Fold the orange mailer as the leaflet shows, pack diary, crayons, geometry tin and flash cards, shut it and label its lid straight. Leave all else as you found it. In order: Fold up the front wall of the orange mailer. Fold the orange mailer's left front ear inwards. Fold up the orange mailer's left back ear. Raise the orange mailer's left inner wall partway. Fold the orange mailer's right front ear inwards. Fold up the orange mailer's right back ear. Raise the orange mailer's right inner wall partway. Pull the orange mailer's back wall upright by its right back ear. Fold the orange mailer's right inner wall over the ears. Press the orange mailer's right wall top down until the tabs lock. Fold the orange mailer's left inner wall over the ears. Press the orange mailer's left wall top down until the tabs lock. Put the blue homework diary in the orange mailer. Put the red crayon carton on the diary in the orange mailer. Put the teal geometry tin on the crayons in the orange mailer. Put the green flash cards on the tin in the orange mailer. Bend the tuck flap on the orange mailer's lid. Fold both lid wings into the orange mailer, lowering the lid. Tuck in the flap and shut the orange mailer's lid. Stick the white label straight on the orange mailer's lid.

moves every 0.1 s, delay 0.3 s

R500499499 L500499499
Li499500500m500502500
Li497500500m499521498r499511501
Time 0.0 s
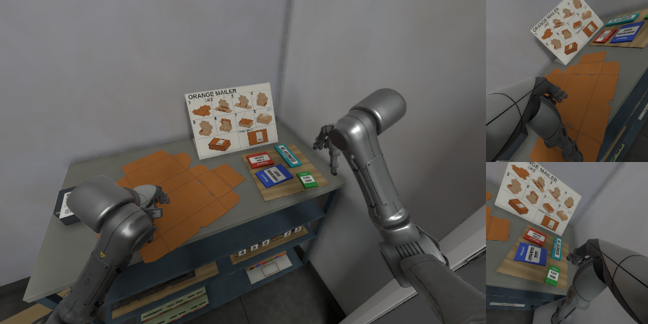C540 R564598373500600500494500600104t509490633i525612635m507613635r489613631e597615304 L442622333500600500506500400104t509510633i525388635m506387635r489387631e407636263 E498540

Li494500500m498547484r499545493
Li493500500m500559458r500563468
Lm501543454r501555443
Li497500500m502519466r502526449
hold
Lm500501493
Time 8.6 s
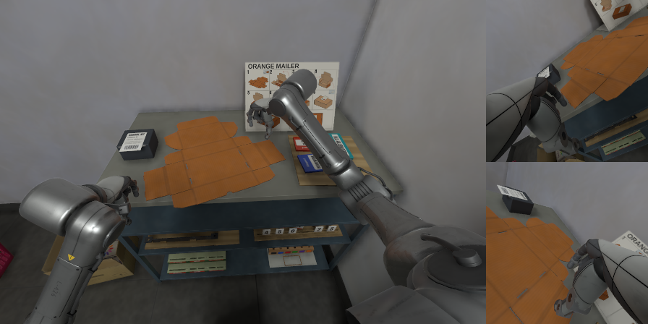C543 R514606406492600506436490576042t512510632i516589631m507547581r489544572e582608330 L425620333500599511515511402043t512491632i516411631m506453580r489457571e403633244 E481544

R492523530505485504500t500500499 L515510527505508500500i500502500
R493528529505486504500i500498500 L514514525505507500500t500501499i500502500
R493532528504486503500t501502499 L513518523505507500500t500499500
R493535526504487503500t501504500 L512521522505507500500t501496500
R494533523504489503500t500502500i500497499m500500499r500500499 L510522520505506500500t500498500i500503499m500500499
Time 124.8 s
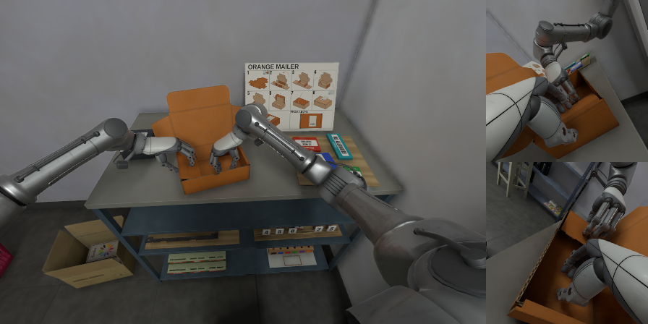C543 R484637386500600500403500477030t515527634i525575636m506572635r489572631e568606336 L449625376527596511411529465041t514478634i525421635m507420635r489421631e381578284 E481544

Rt501504500i501505501 L499518500496500510500i501500500
Ri500506501 Lm500501500
Rm500498501 L499502500
Rt500503501i500504501m500497501
Lm500502500
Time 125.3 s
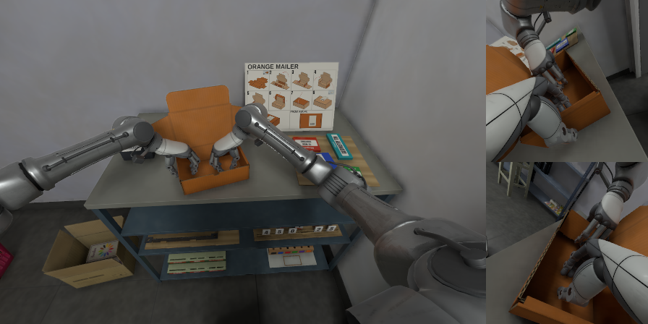C543 R485637387501600501403501477025t515529634i525568634m507573635r489572631e568606336 L448633376501600500407501463040t514477634i525421635m507421635r489421631e386572291 E481544

Ri501504501 Lt500499500i499500500r500501500
Rm500497500 Lt501495500m500501500r500504500
L499501500r500505500
Rm500497500 L498501500t501495500r500505500
Ri500502501 L497501500t500498499i500501500m500502499r500501500
Rm500499500 L497500500t501485496i500509498m500506498r500503499
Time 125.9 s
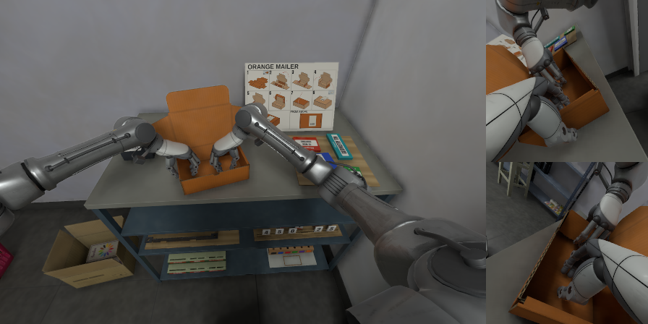C543 R485637387501600501403501477026t515530635i525572635m507572636r489572631e568606336 L448634376500600500407500463039t514476634i525421635m507421636r489422631e387572292 E481544

L497500500t503473491i499516496m500509497r500505498
Rt500502499m500501500 L498500500t503468488i499518495m500511497r500506498
L498500500t502472489r500505499
Rm500502500 L499499500t502473489i498515496m499509498r500504499
L500498500t502474490i498515496m499509498r500504499
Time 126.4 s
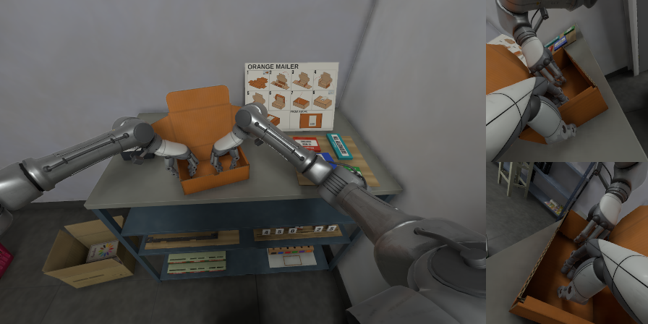C543 R485637387501600501403501477024t515530635i525572635m507570635r489572631e568606336 L447634376500600500407500463027t516467633i525425634m507424635r489425631e386572291 E481544

Rm500502500 Lt501475490i498516496m499510497r500505499
Rm500502500 Lt501474489i499516495m500510497
Lt501473489i499516495m500510497
Lt501473489r500504499
Lt501473489m500509497
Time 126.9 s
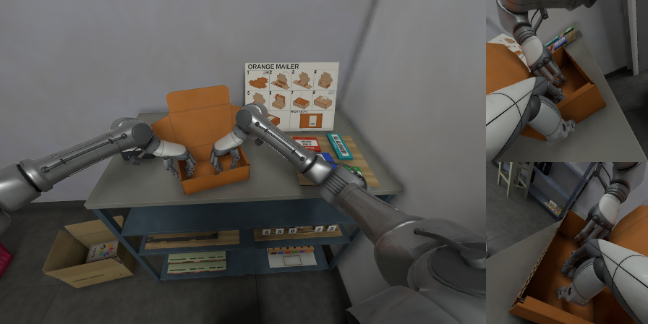C543 R485637386500600500403500477026t515529634i525571635m507571635r489572631e568606336 L446634376500600500407500463016t517462632i524430634m506429634r489429630e386572290 E481544

R502513499t500501500i500506501m500502500r500502500 Lt501473489i498515495
R501510499t500497500i500510501m500505500r500506500 Lt501473488
R501505499t499494500i500513501m500506500r500507500 Lt501473488r500503500
R500501498t499493501i500514501m500506501 Lt500473488
R500495498t499492501i500514501m500505501 Lt500473488
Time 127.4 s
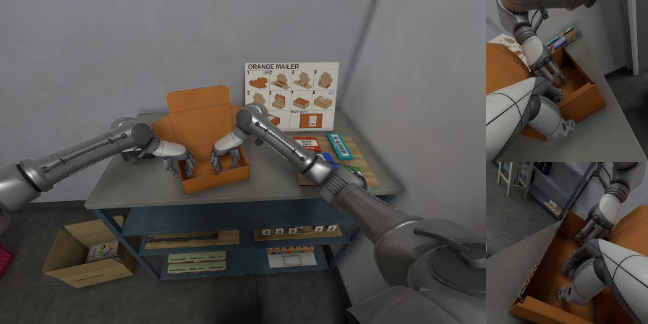C543 R485637386500600500403500477027t515529634i525571635m507572635r489572631e568606336 L446634376500600500407500463014t517461633i525432634m507431635r489430630e386572290 E481544

R500480498t499494501i500511501 Lt500473488r500504499
R500463498t500498500i500503500m500501500 Lt500474489i498517494m499511496r500505499
R500454498t500501500i500495500m500499500 Lt499476490r500505499
R500454498i500492500 Lt499477490i498518494
R498458497500503502500e496488507 L499500499t498477490r500505499
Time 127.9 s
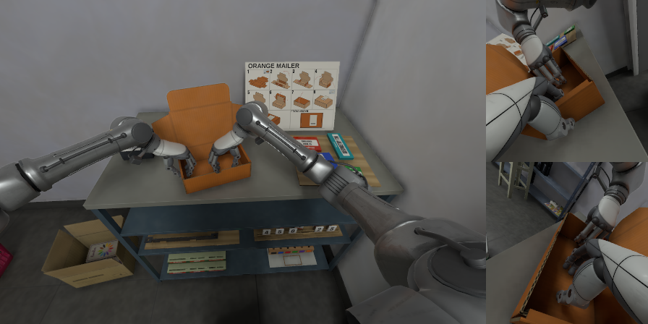C543 R485634385500600500403500476045t514522635i525586636m507580636r489579631e569604335 L447634375500600500407500463010t517458631i525432635m507431635r489431631e386571289 E481544

R496465494501507504500 Lt498477489
R494478490503512505500 Lt498477489
R493489488503515506500 Lt498477489i498517493r500505499
R492497487503516508500 Lt497477489
R491500487504517508500 Lt497477490
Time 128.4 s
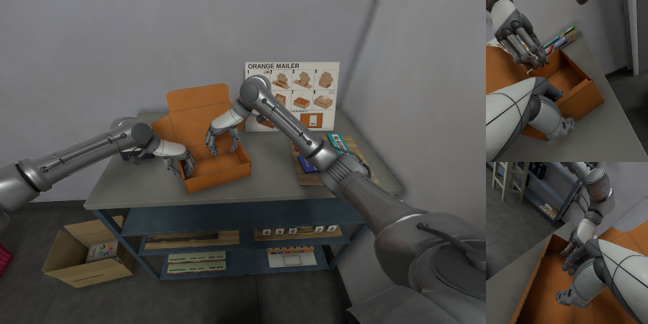C543 R484612384497600501402498481040t514523635i525579636m507579636r489579631e569598339 L446634375500600500407500463009t517457632i525433635m506432635r489433631e386571289 E481543

R491501487504517508500 Lt497477490r500505498
R491501487504516508500 Lt497477490r500506498
R491501486504516508500 Lt496477490
R491501486504516508500 Lt496477490r500505499
R491500486504516507500 Lt496477490
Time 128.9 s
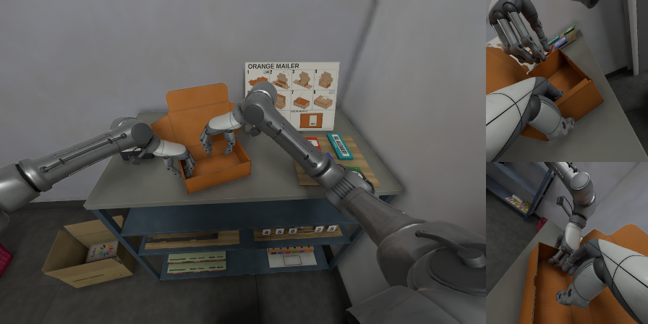C543 R480610379486599509402485510040t514523635i525579636m507579636r489579631e573609332 L446634375500600500407500463008t517457632i525433635m506433635r489434631e385571289 E481544

R491500487504516507500 Lt496477490
R491501487504517507500 Lt495477490r501506498
R491502486504517508500 Lt495477490
R490501486504516508500 Lt495477490
R490500486504516507500 Lt495477490
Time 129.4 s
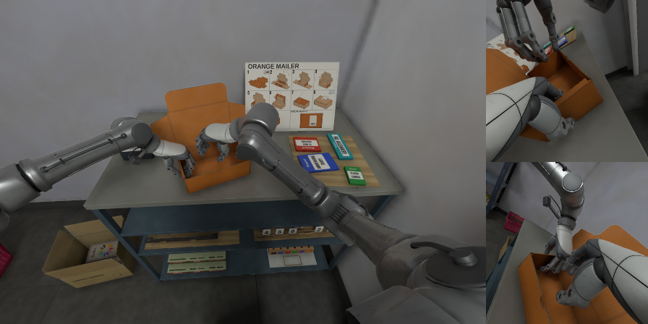C543 R475610373477595521411471536040t514523635i525579636m507579636r489579631e570622321 L446634375500600500407500463008t517457632i525433635m506433635r488434631e386572289 E481544

R490500487504516507500 Lt494477490
R491501487504517507500e478518473 Lt494477490
R490502487504517507500e484513478 Lt494477490
R489502486504516507500e487509483 Lt494477490
R486505485504516507500e487508483 Lt493478490
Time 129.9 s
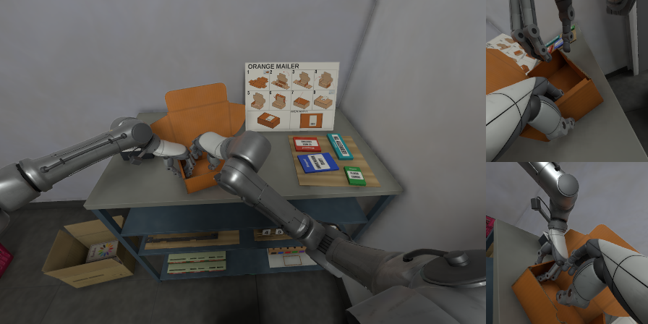C543 R470610367472590534431456557040t514523635i525579636m507579636r489579631e559634306 L446634375500600500407500463008t517458632i525433635m506433635r489435631e386572289 E481544

R482508485504516507500e485507485 Lt493478490
R477514485503511505500e490502495 Lt493478490
R474519487502505502500e498497506 Lt493478490
R482515492501502501500e501495509 L501499499t492478490
Lt492478490
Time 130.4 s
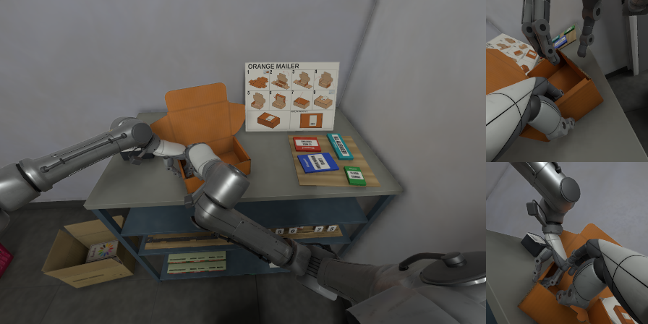C543 R463612361473583548457445571040t514523635i525579636m507579636r489579631e551639296 L446634375500600500407500463008t517458632i525433635m506434635r489435631e386572290 E481543

Lt492478490
Lt492478490
Lt491478490
Lt491478490
R501499500 Lt491478490
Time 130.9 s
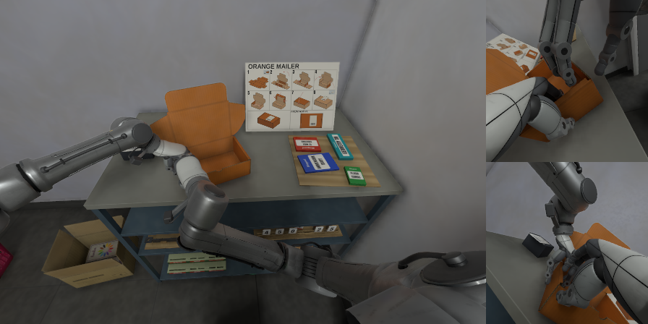C543 R456618357473582551462442573040t514523635i525579636m507579636r489579631e551639297 L446634375500600500407500463008t517458632i525433635m506434635r489435631e386572289 E481544

R502500500 Lt491478490
R502500500 Lt491478490m500509496
Lt491478490
Lt491478490
Lt491478490
R502500500500499500500 Lt491478490m500508496
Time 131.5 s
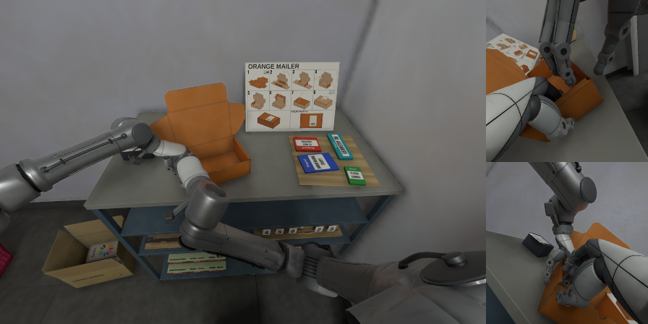C543 R456618357473582551462443573040t514523635i525579636m507579636r489579631e551639297 L446634375500600500407500463008t517458632i525433635m506434634r489435631e386572289 E481544

R504501502500496500500 Lt491478490
R507503503500494500500 Lt491478490
R508504503500494500500 Lt491478490
R507505503500495500500 Lt491478490
R504506501 Lt491478490
R501508499 Lt491478490
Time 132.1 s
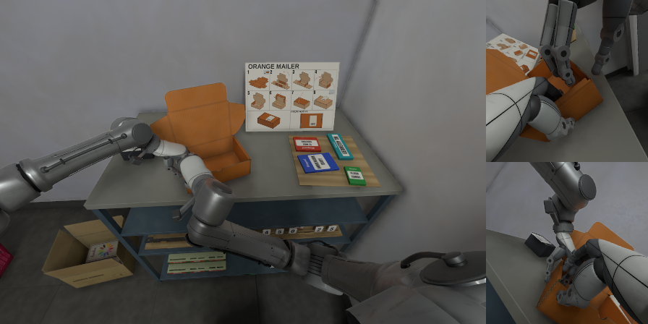C543 R458619358471582549458443570040t514523635i525579636m507579636r489579631e555638298 L446634375500600500407500463008t517457632i525433635m507434634r489435631e386572289 E481544

R500508499 Lt491478490r500506498
R500507499 Lt491478490
R501508499i500499500 Lt491477490i498517493m500509496
R500510500i500498499 Lt491477490
R500512501 Lt491477490
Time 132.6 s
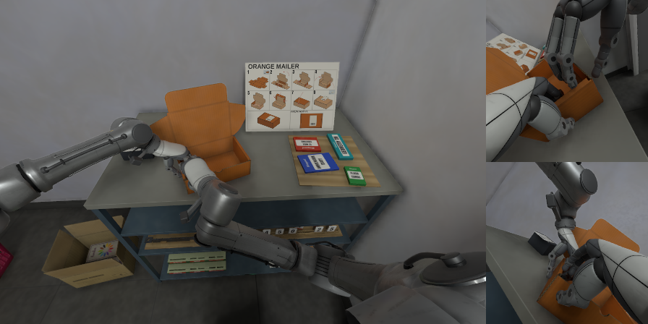C543 R459622359469582548455443569041t514523635i525580636m507579636r489579631e560639298 L446635375500600500407500463007t517457632i525434634m507434634r489435631e386572289 E481544

R500514501i500495499 L501498499500500500500t491476489
R500516502i500493500 Lt491476489i498515494r500505498
R499516503498500498500i500490500 Lt491476489
Ri500488500 Lt491476490m499506498
Ri500485499 Lt492476489
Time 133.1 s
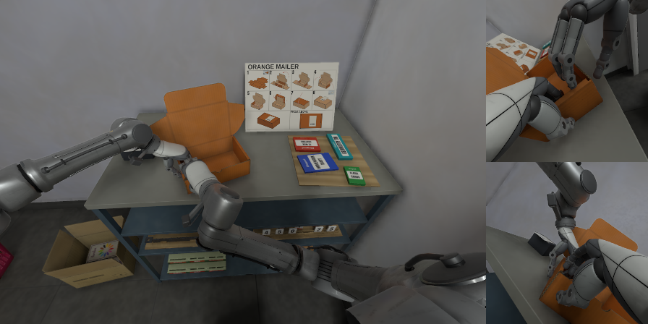C543 R459624359467580550456440567044t514523635i525586635m507579636r489579631e561640296 L446635376500600500407500463004t518457632i524437634m507437633r489438631e386572290 E481544

Ri500483499 Lt492475489
Ri499481499 Lt492475488m500506497
Ri499480498 Lt491481492i499511496m500505498r500503499
Ri498478498 L502499500t492486495i500508498m500503499r500502499
Ri498477497 Lt493489496i500506498m500501499
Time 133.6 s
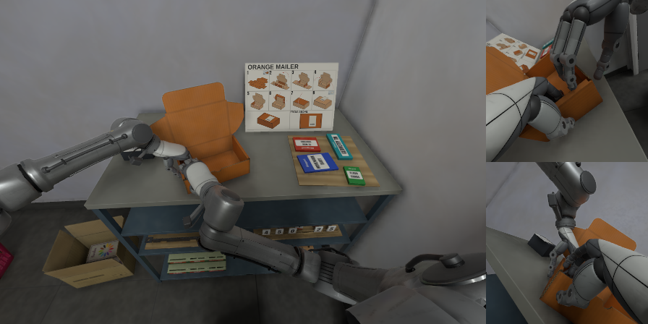C543 R459625359465579551457439566044t514523635i526587636m507579636r489579631e562640295 L446635376500600500407500463004t517457632i524437634m507437634r489438630e386572291 E481544

R499514503i498476497 L501500500t494491497i500504499m500501500r500501500
Ri498475496 Lt495492498i499503499m499500500
Ri499474495 L501501500t495493498i499502499
Ri499474495 Lt495494498i499502499
Ri499473494 Lt496494498
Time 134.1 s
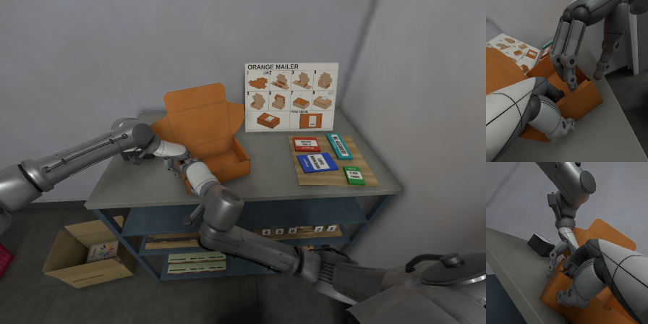C543 R459625360466579551457439566043t514523635i525585636m507579636r489579631e561640295 L446635376500600500407500463006t517459633i525437634m507437634r489438631e386572291 E481544

Ri498472494 Lt496494498i500501500
Ri498471493 Lt496494498
Lt496494498
Ri498470492 Lt496495498
Lt498497499i500501500r499500500
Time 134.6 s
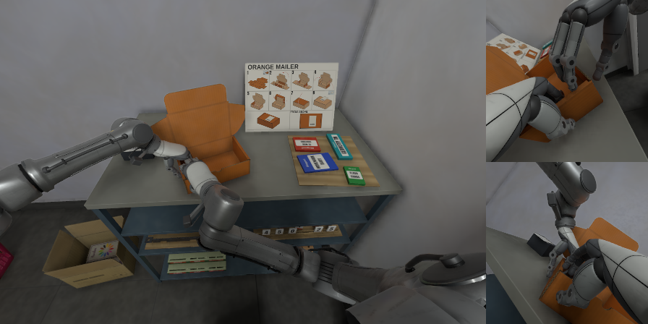C543 R459625360466579551457439567043t514523635i525584636m507579636r489579631e561640295 L446635376500600500407500463007t517459633i525436634m506437634r489438631e386572291 E481544

Ri497469491 Lt500499500i500500499r499500500
Ri497468491 L501501500t500501500i500499500m500499500r500499500
Ri497468491
Ri497467490 Li500498500m500498500r501498500
Lt500501500i500498500m500498500
